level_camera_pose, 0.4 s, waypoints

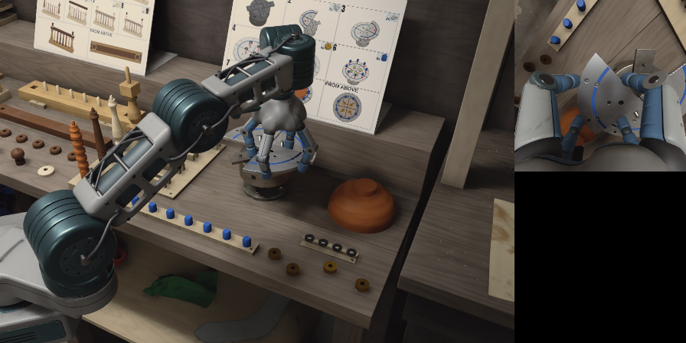R 46 649 917, 0 100 1, 45 -1 90, 95, tips 0 -56 156, 59 0 157, 0 57 157, -56 0 157. Base. Camera 786, 0 60 80, 100 0 0
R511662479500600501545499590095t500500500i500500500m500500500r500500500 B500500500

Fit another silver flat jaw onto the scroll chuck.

R511664479503600505545494589080t500525495i456502488m502457487r539502489
